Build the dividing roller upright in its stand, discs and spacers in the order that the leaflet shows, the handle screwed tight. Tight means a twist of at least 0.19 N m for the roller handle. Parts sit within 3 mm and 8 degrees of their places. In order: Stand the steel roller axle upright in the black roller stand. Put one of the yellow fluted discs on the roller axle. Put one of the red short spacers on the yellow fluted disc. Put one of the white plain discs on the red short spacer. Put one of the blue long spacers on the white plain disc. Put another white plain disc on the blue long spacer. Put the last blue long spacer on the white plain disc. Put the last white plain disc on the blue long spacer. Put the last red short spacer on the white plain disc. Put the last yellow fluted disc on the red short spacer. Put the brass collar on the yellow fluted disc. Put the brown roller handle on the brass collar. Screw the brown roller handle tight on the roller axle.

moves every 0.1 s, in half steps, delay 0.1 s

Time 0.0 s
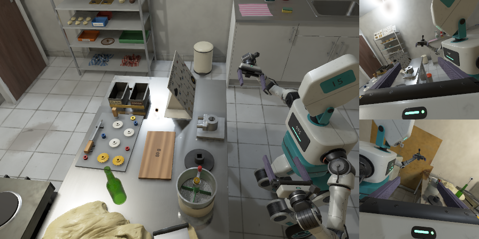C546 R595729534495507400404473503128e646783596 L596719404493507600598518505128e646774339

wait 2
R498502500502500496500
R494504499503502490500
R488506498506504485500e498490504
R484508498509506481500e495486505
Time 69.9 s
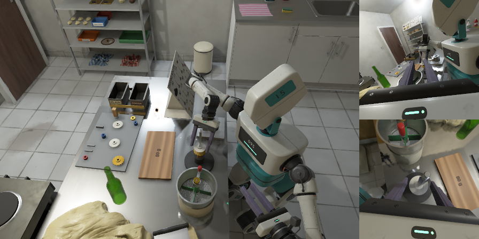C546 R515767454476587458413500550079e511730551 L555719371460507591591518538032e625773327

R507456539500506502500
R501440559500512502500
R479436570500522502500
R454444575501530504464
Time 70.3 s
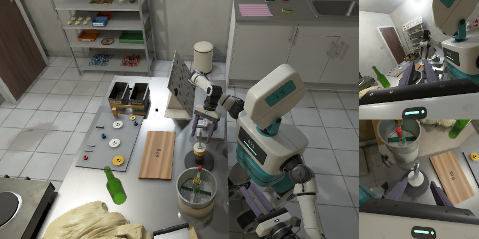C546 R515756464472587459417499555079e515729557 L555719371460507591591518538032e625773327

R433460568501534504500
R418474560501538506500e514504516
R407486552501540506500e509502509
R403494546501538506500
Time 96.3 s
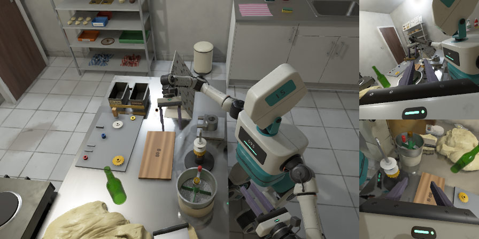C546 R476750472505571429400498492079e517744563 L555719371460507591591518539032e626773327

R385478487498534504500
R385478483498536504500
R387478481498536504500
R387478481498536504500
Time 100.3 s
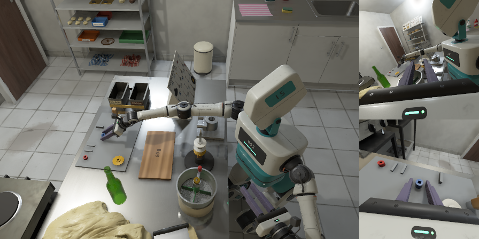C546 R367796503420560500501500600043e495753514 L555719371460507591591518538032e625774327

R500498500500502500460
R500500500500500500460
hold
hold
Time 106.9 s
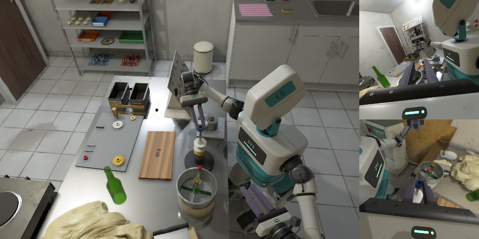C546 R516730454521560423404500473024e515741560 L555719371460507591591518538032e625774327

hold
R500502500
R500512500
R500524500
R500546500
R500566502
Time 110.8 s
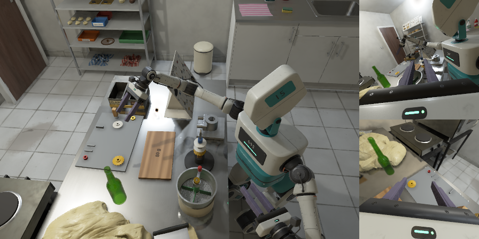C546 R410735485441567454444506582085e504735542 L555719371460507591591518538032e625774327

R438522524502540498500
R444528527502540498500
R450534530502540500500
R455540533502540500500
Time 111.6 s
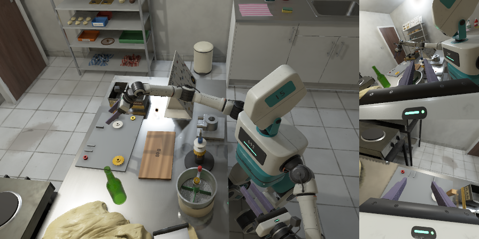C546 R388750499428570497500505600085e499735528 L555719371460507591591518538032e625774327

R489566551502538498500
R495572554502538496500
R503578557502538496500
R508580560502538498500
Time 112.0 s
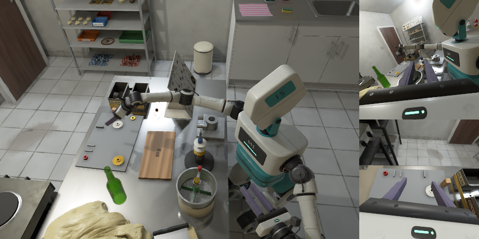C546 R386765510432571518529503596085e498739525 L555719371460507591591518538032e625774327

R512580560502536498500
R517576555502534498500
R515556538502524498500
R509532523500514498500
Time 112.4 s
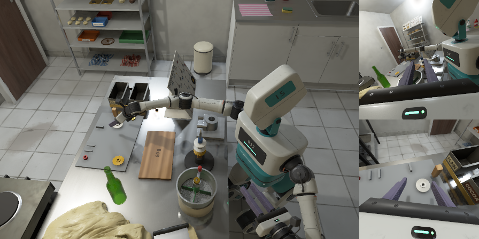C546 R388782523441572537554501584085e497746525 L555719371460507591591518538032e625774327

R504516513
R503508504500502498500
R502504502
hold
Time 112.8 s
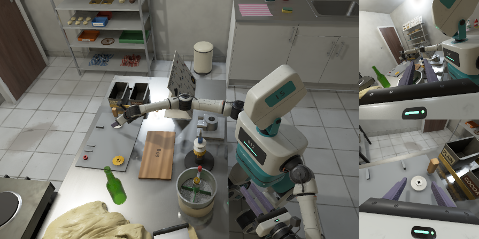C546 R389787526444572541559500580085e497747524 L555719371460507591591518538032e625774327

hold
R496508501500502500500
R493518507
R486530512500502500500
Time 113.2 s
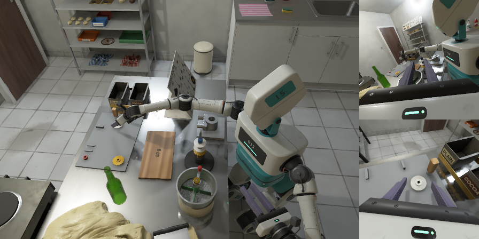C546 R389788527445572542560500580085e497748523 L555719371460507591591518538032e625774327

R482538516
R484534512500502500500
R491522509
R496510503500502502500
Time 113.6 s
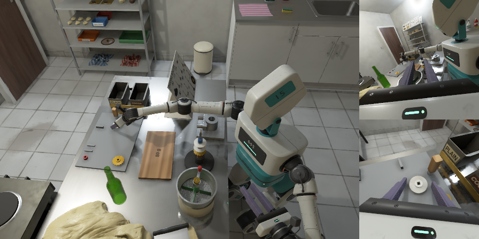C546 R386795529445572542561500579085e496750518 L555719371460507591591518538032e625774327

hold
hold
R500498500500500500460
R500498500500500500460
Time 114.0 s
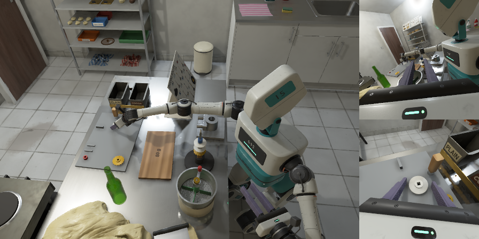C546 R385796530445572543562500579085e496751517 L555719371460507591591518538032e625774327

R500500500500500500460
R500500500500500500460
R500500500500500500460
R500500500500500500490
R500498500500500500490
R500486500500496500490
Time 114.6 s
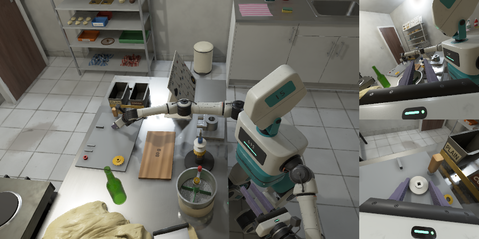C546 R385796530445572543562500579065e496751517 L555719371460507591591518538032e625774327

R500468498500494500500
R500438498500488500500
R501414496500482500500
R505398495500478500500
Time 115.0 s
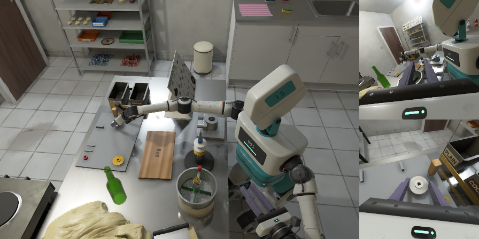C546 R385789529443572540557500582065e496748521 L555719371460507591591518538032e625774327

R505392491500476500500
R509390489500474500500
R514390488500474500500
R520392484500474500500
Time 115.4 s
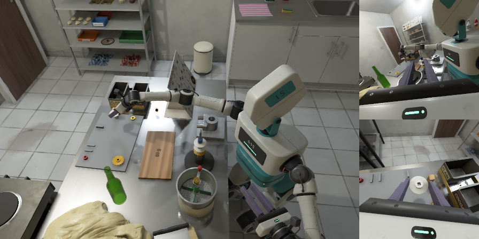C546 R386766527437572529542500591065e498739528 L555719371460507591591518538032e625774327

R525394479500472500500
R533398476500468500500
R542402473500466500500
R552410468500466500500e522464529
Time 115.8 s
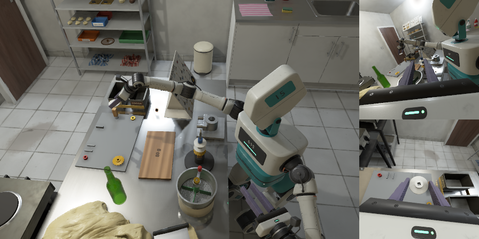C546 R392742523432572514521500598065e502730532 L555719371460507591591518538032e625774327

R562418460500466500500
R574432455500464498500
R585446452500462498500
R591464449498464498500
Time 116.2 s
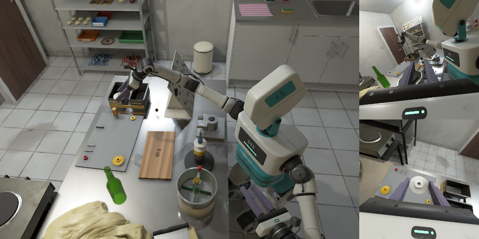C546 R406724515430572496494500600065e506724539 L555719371460507591591518538032e625774327

R596480446498466498500
R600494442500468498500
R602504445500470498500
R602510445498470498500
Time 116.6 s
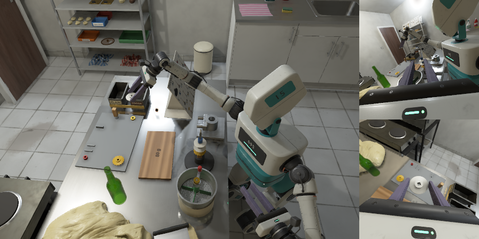C546 R427718504433571479469499595065e511727549 L555719371460507591591518538032e625774327

R602512447499470496500
R604512447499470496500
R604512447499470496500
R605510449500470498500
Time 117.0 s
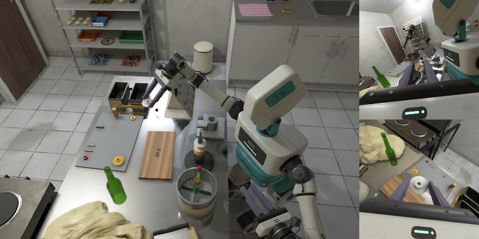C546 R450720493440571464448499586065e515731556 L555719371460507591591518538032e625774327

R605510449500470498500e516504518
R605510451499470496500
R607508453499472496500
R607510453498472498500
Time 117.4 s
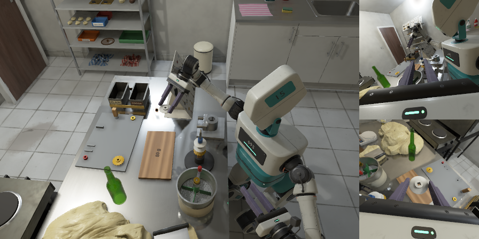C546 R473722483449572452431499572065e518733560 L555719371460507591591518538032e625774327

R609510454500470498500
R609508456500470498500
R608506457499470496500
R604506461499472496500
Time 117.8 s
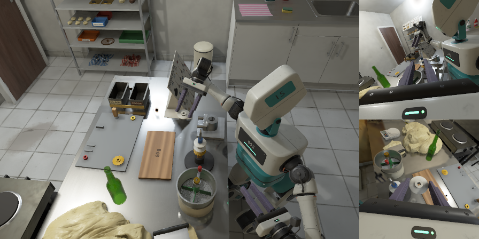C546 R497724474460572443417498556065e519732561 L555719371460507591591518538032e625774327

R595506466498474498500
R570504475500480498500e501486496
R540502485500488498500
R519500492498494498500
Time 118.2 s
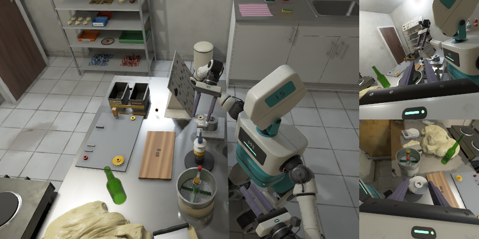C546 R517725467471572437408499540065e518730560 L555719371460507591591518538032e625774327

R509500495
R504500497
hold
hold
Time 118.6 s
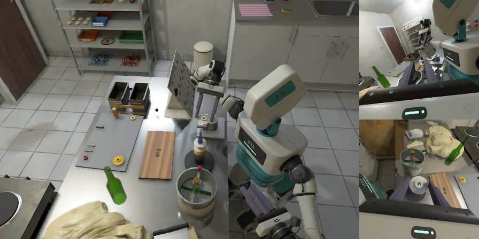C546 R520725466474572435407500537065e518729560 L555719371460507591591518538032e625774327

hold
hold
R496500487
R489500472
R482500455
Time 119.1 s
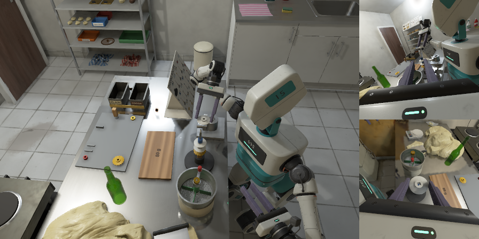C546 R519725464474572435407500537065e518729559 L555719371460507591591518538032e625774327

R477502445
R482506455
R491510477
R497514492
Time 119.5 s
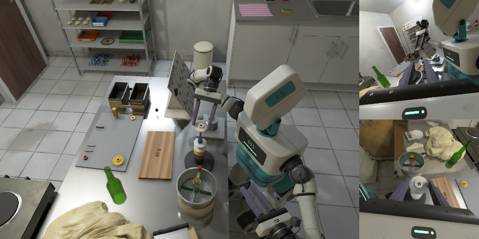C546 R515726455474572436407500537065e513726552 L555719371460507591591518538032e625774327

R500516498
R500516500
R500514500
R500508500500500498500
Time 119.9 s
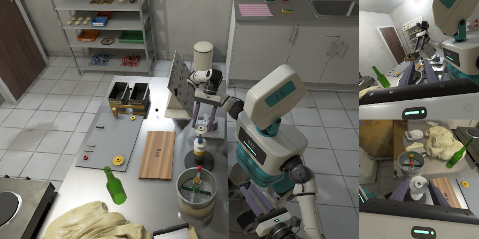C546 R515729454474572435407500537065e513727553 L555719371460507591591518538032e625774327

hold
R500500502
hold
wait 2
R500514500
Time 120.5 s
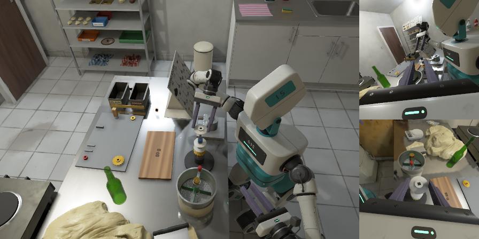C546 R515730454474572435407501537065e513728553 L555719371460507591591518538032e625774327

R500530500
R500554500
R500568500
R500560500
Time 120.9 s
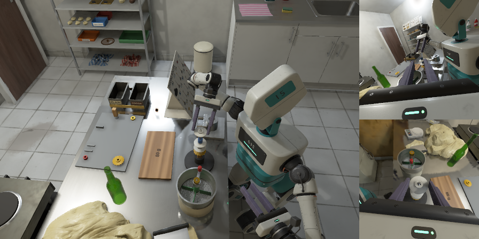C546 R515737454474572436407500538065e514732556 L555719371460507591591518538032e625774327

R500540500500500500513
R500520500
hold
hold
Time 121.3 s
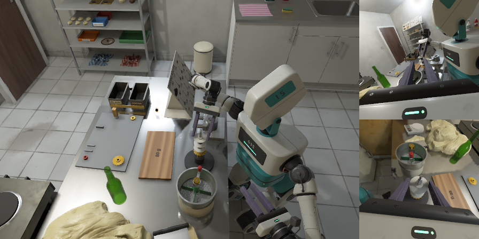C546 R515746454474572435407500538065e516736560 L555719371460507591591518538032e625774327

hold
hold
hold
hold
R503486504
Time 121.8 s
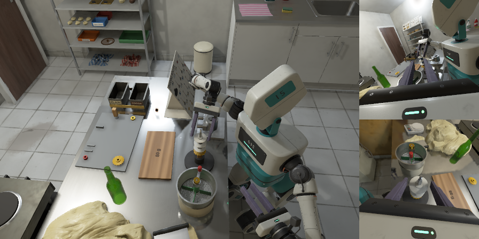C546 R515746454474572435407500538078e516736560 L555719371460507591591518538032e625774327

R507470511
R510444519
R513422528500500500465e501468490
R518410533e502460486
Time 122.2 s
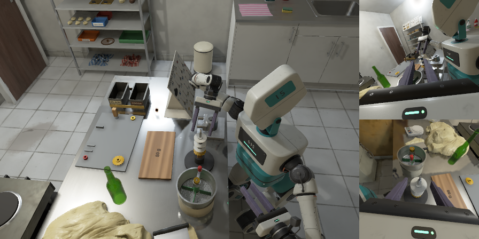C546 R516737457474572435407501538078e516734559 L555719371460507591591518538032e625774327

R522410531e501454480
R527426522
R533444512
R529462506
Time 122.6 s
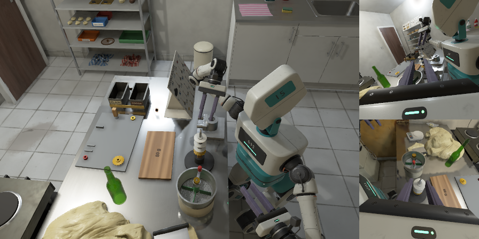C546 R522719463474572435407501537043e516725556 L555719371460507591591518538032e625774327

R524476501
R514488500
hold
hold
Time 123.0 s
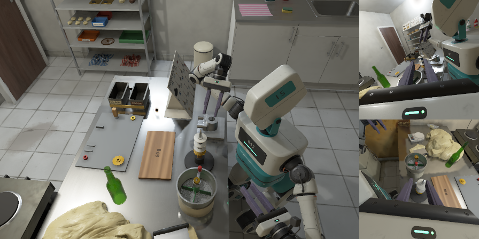C546 R526715464474572435407500538043e516720553 L555719371460507591591518538032e625774327

hold
B500500503
B500500513
B501500527
R500500498 L502500498 B501500541
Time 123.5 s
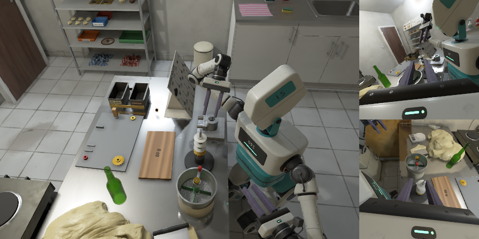C546 R526715462476572435406501535043e515720551 L557719370458507590590518541032e627774327

B501500552
B501500561
B501500568
R500500498 B501500573
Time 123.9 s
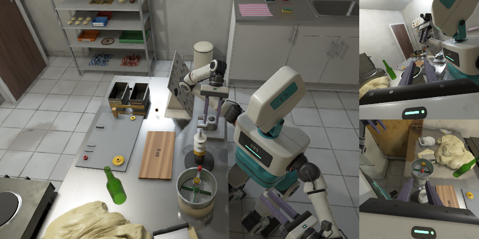C546 R527715447487572432402501519043e502720535 L573719362443507582581518555032e647774331

B501500574
L502500500 B501500571
B502500566
L500500500 B502500559
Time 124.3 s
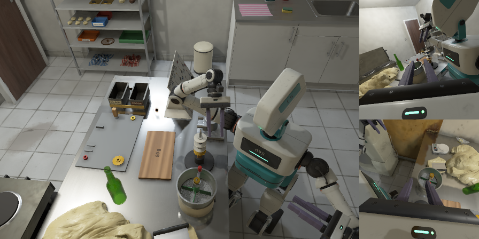C546 R531715428503572431400501497043e488720509 L595719356426507567567518572032e674774342

B501500550
R500500502 B500500538
B500500524
L498500502 B500500510
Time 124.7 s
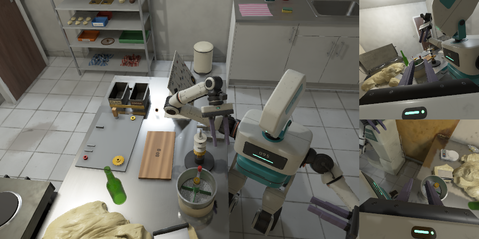C546 R536715418512572432401500483043e481720489 L610719354418507556557518581032e692774353

R498500502 L496500501
hold
hold
hold
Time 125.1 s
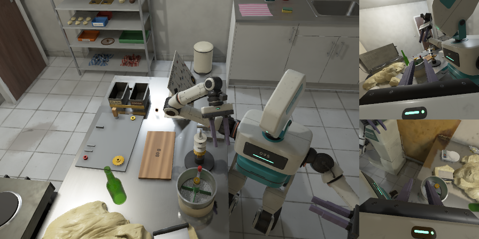C546 R536715417513572432402500482043e481720487 L610719354417507556556518581032e693774354

R486502500500504500500
R467508504500510500500
R439516506498514502500
R414520509498518502500
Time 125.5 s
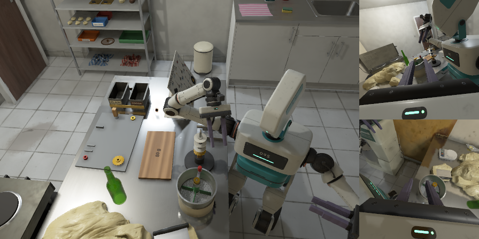C546 R531716418509572431401500487043e480721489 L610719354417507556556518581032e693774354

R398524511498522502500
R392528512498524502500
R389528514498522502500
R389528514500522502500
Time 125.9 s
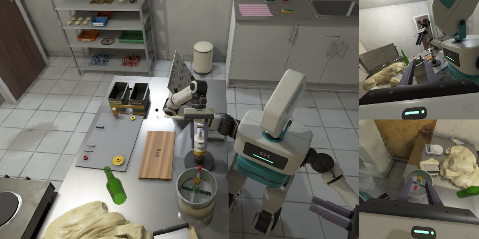C546 R509722419497570429400499503043e479732499 L610719354417507556556518581032e693774354

R390528512500522502500
R390528512498522502500
R387528514498522504500
R389526514498522504500
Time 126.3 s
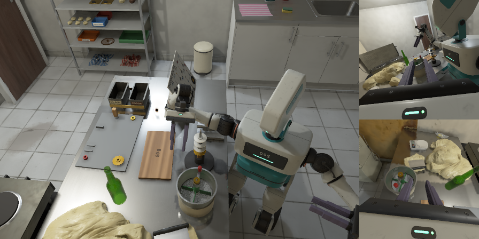C546 R484728422486569429402499519043e481741510 L610719354417507556556518581032e693774354

R390526512498522502500
R389528514498522502500
R389528514498522502500
R389526514498522504500
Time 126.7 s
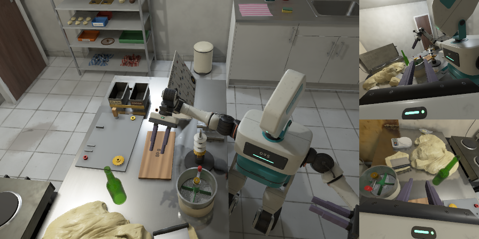C546 R460734425474568432406498534043e484746517 L610719354417507556556518581032e693774354

R389528514498522504500
R389528516498522502500
R391530516498522502500
R393532516498524504500
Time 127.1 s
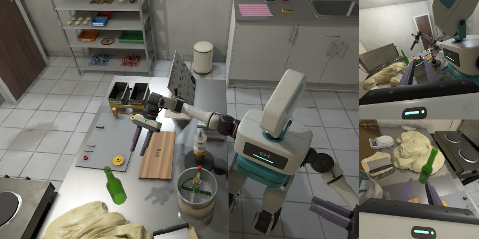C546 R436741428463567436413498548043e485747519 L610719354417507556556518581032e693774354

R393534520498524504500
R392534522498524504500
R394536523496526501500
R396540525496526501500
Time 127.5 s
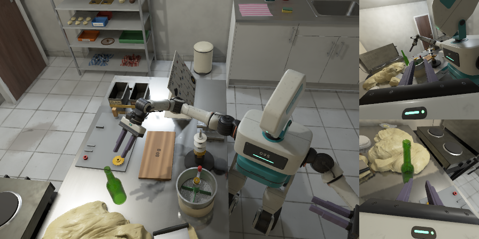C546 R412748432451566443423497563043e484748518 L610719354417507556556518581032e693774354

R397542529498526504500
R399544531498526504500
R403546534496528503500
R407550536496528503500
